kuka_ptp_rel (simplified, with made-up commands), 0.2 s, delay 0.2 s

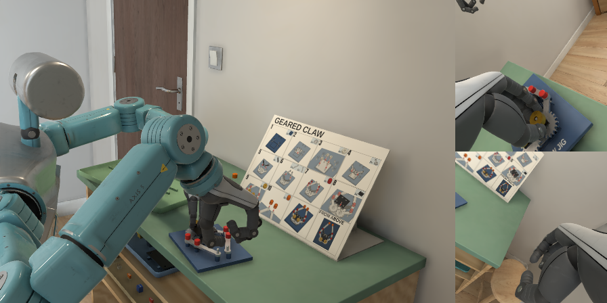R joints 139 83 -80 113 95 -90 23, 491 -392 207, 0 0 -100, 99 15 0, 8, tips 18 30 107, 18 63 108, 6 43 74. L joints 121 28 -96 97 115 -53 -26, 532 5 57, 0 -1 -100, -2 100 -1, 15, tips 15 -30 124, 25 -61 126, 6 -60 124. Torso joints 109. Base. Camera 272 -1008 574, 30 90 -30, 95 -30 5

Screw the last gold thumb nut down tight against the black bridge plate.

R: PTP_REL {A1 -0.16, A2 0.05, A3 -0.13, A4 0.10, A5 -0.09, A6 0.19, A7 0.03}
L: PTP_REL {A1 -1.63, A2 -6.57, A3 1.78, A4 -10.96, A5 3.71, A6 -13.24, A7 -19.04}
L: GRIP(1.0)
SET_torso({t1 1.1})
